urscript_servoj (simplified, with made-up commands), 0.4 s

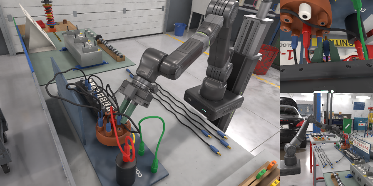R joints -17 43 60 -3 36 4, 794 152 153, 64 17 -75, -26 97 -1, 14. Torso joints 337. Base. Camera 1021 575 590, -47 -68 -57, -84 53 6
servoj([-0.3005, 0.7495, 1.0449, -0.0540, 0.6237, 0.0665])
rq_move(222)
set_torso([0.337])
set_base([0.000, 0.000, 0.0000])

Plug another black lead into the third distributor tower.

servoj([-0.3013, 0.7594, 1.0552, -0.0528, 0.6134, 0.0682])
rq_move(254)
